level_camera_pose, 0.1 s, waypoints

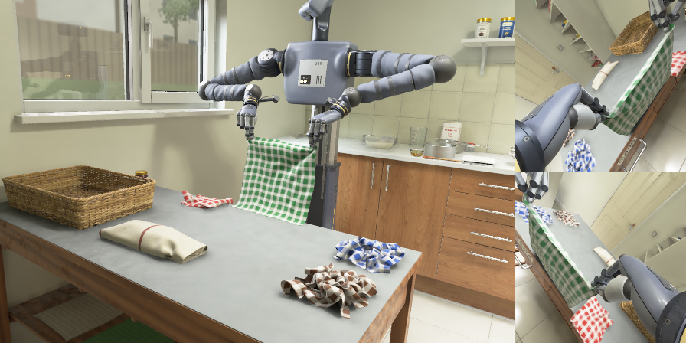R -23 183 1551, -3 98 -21, -15 -21 -97, 0, tips 15 43 124, 25 49 125, 7 49 127, -10 43 56, -22 42 51. L 211 182 1389, -19 98 -10, 87 21 45, 0, tips 14 -45 124, 24 -48 125, 6 -51 125, -10 -43 56, -22 -42 51. Base. Camera 463, 1 21 98, 100 -4 0
R494546638497598479485479403000t500500500i500500500m500500500r500500500l500500500 L553546597481598490587521545000t500500500i500500500m500500500r500500500l500500500 B500500500

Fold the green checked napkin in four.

R494539638t506537478i492480489m496479486r500499501 L553539597481598490587521545000t507463478i493518491m497519488
